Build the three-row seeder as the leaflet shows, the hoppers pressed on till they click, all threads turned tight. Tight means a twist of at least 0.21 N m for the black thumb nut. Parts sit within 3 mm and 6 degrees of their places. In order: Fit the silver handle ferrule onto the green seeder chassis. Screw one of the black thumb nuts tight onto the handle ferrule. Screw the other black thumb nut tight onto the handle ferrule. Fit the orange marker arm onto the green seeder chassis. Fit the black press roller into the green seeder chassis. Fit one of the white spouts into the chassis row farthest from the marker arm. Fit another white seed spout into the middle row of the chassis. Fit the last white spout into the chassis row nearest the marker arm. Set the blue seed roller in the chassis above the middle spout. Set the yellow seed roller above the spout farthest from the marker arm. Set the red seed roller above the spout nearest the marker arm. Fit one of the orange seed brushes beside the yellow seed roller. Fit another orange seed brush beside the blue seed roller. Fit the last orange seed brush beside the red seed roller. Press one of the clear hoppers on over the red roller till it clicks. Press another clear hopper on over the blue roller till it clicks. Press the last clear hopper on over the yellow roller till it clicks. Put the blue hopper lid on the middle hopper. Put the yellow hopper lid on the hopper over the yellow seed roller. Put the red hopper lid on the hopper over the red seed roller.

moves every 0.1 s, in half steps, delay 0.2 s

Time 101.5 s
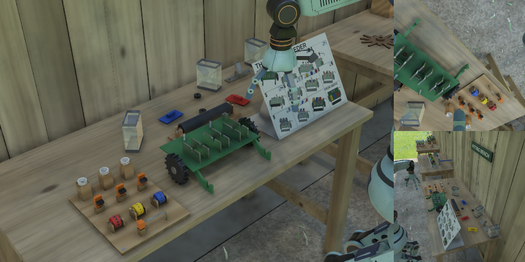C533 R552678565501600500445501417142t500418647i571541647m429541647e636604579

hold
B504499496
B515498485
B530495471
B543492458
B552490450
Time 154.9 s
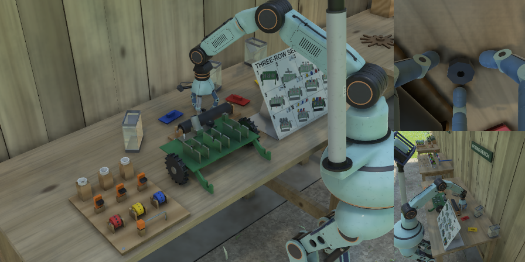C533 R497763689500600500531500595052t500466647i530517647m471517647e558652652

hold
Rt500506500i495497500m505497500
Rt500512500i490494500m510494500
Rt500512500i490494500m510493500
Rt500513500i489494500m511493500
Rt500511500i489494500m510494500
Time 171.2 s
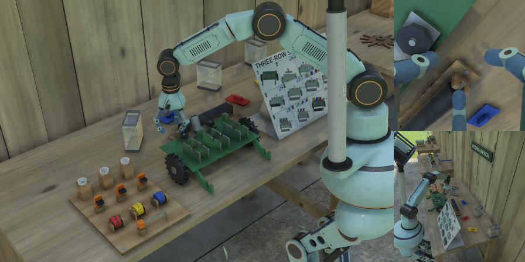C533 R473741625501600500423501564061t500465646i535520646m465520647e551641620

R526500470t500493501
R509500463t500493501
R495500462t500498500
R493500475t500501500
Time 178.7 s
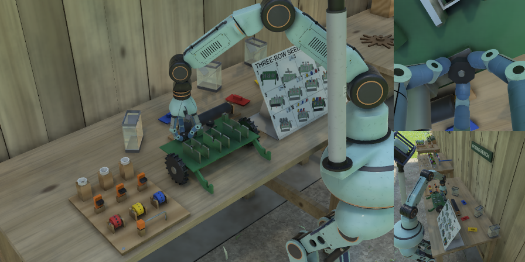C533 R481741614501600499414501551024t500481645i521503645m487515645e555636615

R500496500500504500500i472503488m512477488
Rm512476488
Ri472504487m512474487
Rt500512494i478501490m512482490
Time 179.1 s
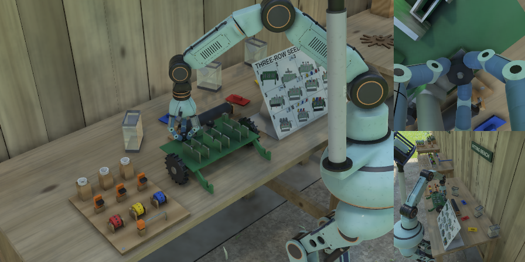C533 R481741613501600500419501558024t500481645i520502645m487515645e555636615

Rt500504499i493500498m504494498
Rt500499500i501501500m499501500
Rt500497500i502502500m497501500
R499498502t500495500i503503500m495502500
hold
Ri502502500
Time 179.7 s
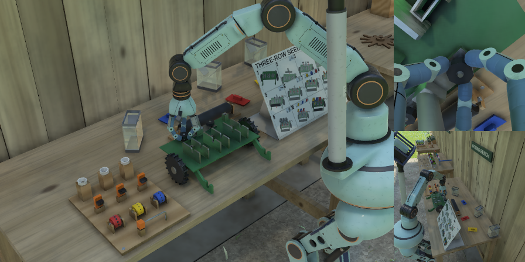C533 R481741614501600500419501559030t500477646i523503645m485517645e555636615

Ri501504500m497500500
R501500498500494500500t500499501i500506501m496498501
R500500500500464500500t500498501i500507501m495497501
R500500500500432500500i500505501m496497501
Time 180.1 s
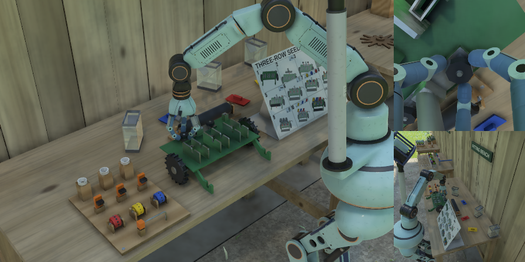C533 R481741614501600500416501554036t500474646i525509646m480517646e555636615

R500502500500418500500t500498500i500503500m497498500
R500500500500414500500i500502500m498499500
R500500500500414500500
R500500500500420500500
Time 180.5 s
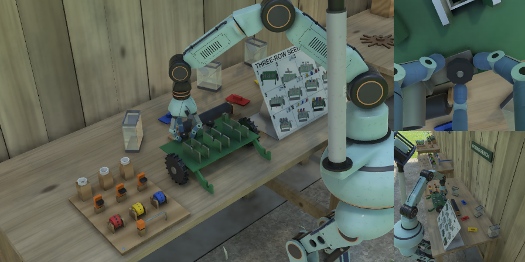C533 R481741614501600500400501504039t500472646i524513646m477514646e555636615

R500500500500450500500
hold
hold
hold
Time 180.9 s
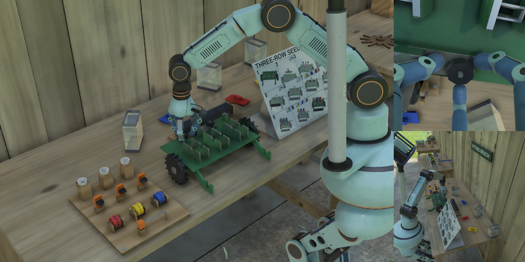C533 R481741614501600500406501466040t500472646i524513646m476514646e555636615

Rt500512500i490495500m510494500
hold
Rt500512500i490495500m510494500
Rt500503498i495497497m504497497
R500502500t500511493i483491490m515491490
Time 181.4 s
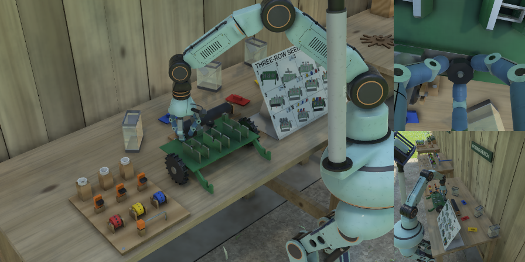C533 R481741614501600500406501466027t500480648i520511648m482511647e555636615

Rt500519487i474485481m525485481
Rt500515492i479488488m519489488
Rt500513493i481490489m517490489
R500498500500520500500i481491490m517490490
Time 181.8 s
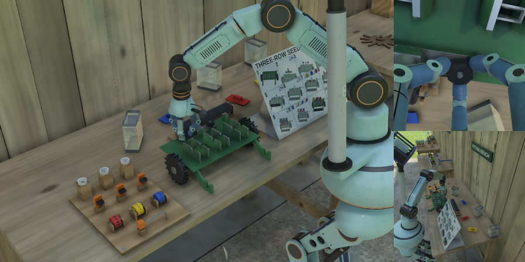C533 R481741614501600500406501466024t500481645i519509646m483510646e555636615

R500498500500554500500
R502498501500576500500t500515493i479491489m518488489
R502498501500584500500t500517491i475491486m519484487
R500498500500588500500t500519490i471492483m519480485
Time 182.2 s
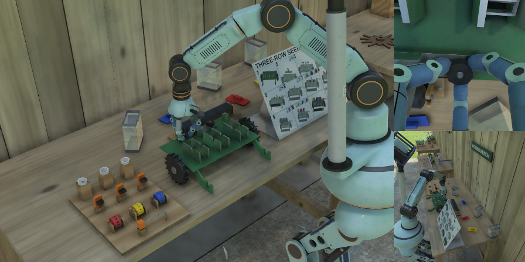C533 R481741614501600500400501492025t500481645i521507646m485513645e555636615

R500498497500586500500t500520489i468494482m516476485
R500498497500568500500i466497482m513474485
R497496498500536500500i465499482m512472485
R497496498i465501482m511470485
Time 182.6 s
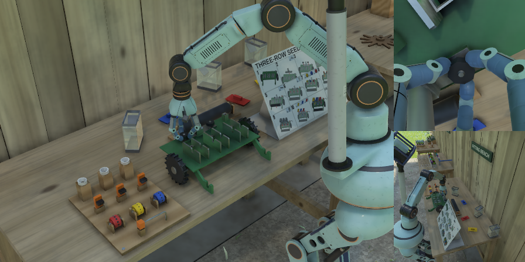C533 R481741614502600500414501551026t500481645i523503645m491517644e555636616

Rt501520489i466502483m512469484
Rt501520489i468504485m514467483
Rt500510495i484498493m511485492
Rt500499500i500499500m502502500
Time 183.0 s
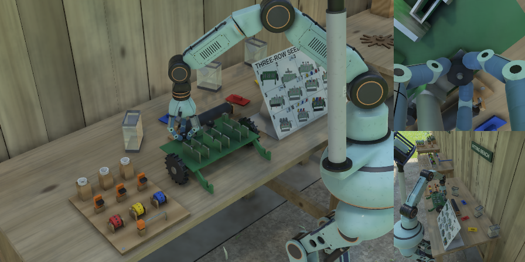C533 R481741613502600500419502559023t500481645i520502644m485513645e555636615

Rt500498500i502501500m500504500
R499498502t500496500i502503500m498505500
Rt500497500i502503500m498505500
Ri501502500
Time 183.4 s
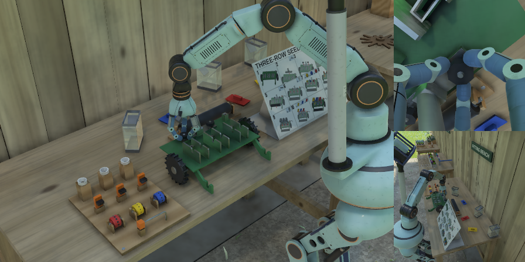C533 R481741614502600500419501559029t500478646i523502645m485516645e555636615

Rt500499500i501502500m498501500
Rt500498501i500506501m496497501
R500500500500480500500t500497501i500507501m495496501
R500500500500446500500i500507501m495496501
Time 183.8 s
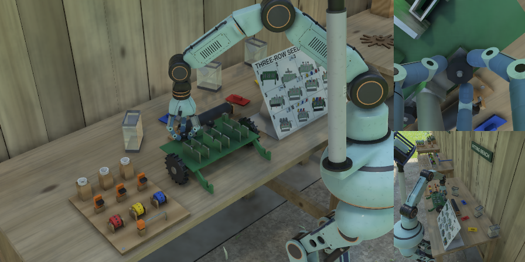C533 R481741614501600500419501559035t500475646i524506645m482519646e555636615

R500500500500422500500m496497501
R500500500500414500500t500499500i500503500m497498500
R500500500499416502500t500499500
R500500500499414502500i500501500
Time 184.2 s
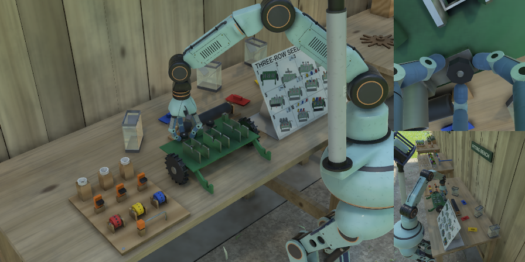C533 R481741614501600500401501511038t500473646i524513646m477514647e555636615

R500500500500436500500
R500500500500470500500
hold
hold
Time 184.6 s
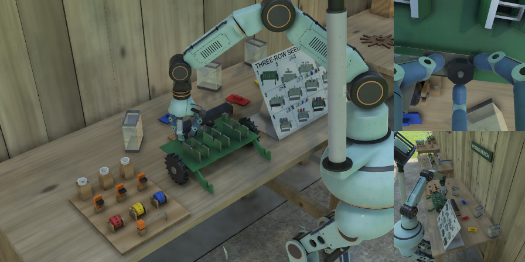C533 R481741614501600500406501466039t500472646i524513646m476514646e555636615

Rt500505500i496498500m504497500
Rt500512500i491495500m510494500
Ri491495500
Rt500505500i496498500m504498500
Rt500508495i488493493m511494493
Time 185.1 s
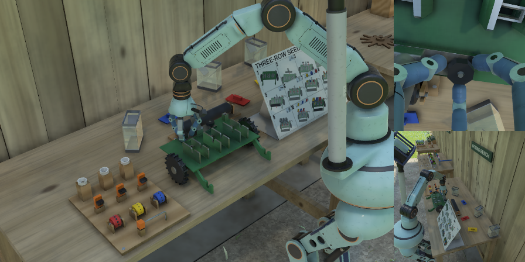C533 R481741614501600500406501466028t500479647i520511647m481511647e555636615

Rt500518489i477486484m522487484
hold
Rt500517491i478488487m520489487
R500498500500506500500m520489488
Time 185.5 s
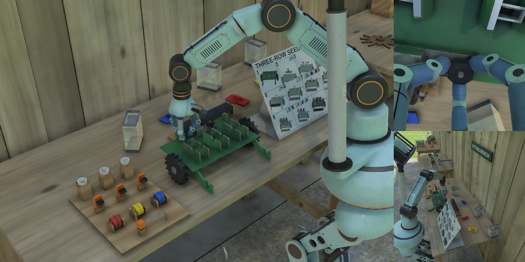C533 R481741614501600500406501466024t500480646i518510646m483509645e555636615

R500498500500536500500
R500498500501568498500
R500498500501582498500
R500498500500584500500t500518490i472492484m520482485
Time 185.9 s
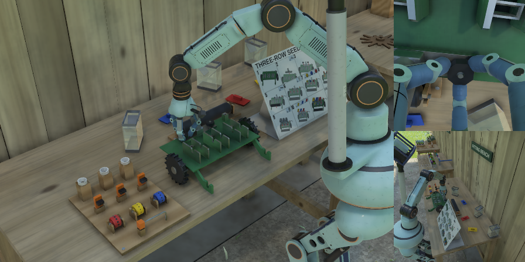C533 R481741614501600500401501485024t500481645i520507646m484512645e555636615

R500498500500586500500t500520489i467494482m520478483
R498496499500582500500t500523487i463496479m520473481
R498496499502552501500i462500479m517469481
Rt501523487i462505481m514465481
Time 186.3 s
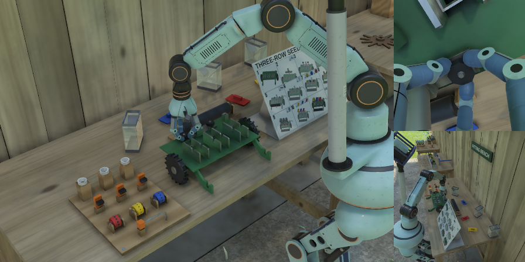C533 R481741614502600500411502546025t500482645i522498644m492519644e555636615

Rt501522487i466508483m514463480
Rt501522487i466510483m514461479
Rt501517491i473508488m516470482
Rt500506498i490502497m506492497
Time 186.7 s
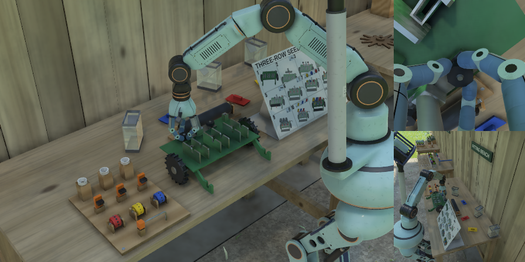C533 R481742613502600500419501558023t500482645i518496643m491520644e555636615

Rt500499500i501500500m499500500
Rt500497500i502501500m497501500
Rt500496499i502503499m495502500
Rt500493501i506508501m489499502
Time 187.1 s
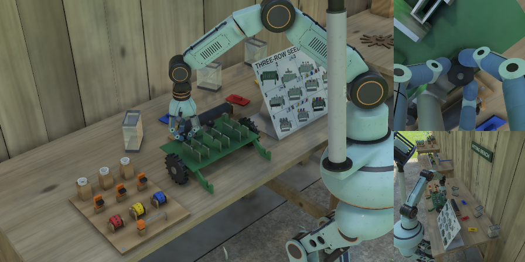C533 R481741613501600500419501559029t500479645i522496644m491522644e555636615

Rt500492501i504515502m488495502
Rt500496502i503516503m491494502
R500500500500494500500t500499501i499511502m495495501
R500500500500464500500i498504501m497497501
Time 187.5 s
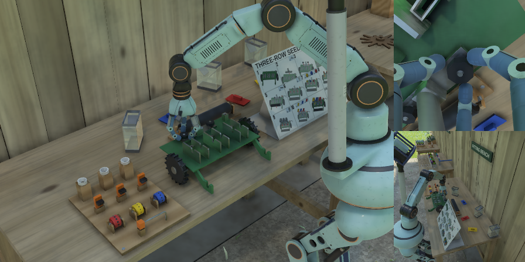C533 R481741614501600500419501559040t500472646i526509646m479517646e555636615

R500500500500432500500i498501500
R500500500498418499500
R500500500498416499500
R500502500499416502500
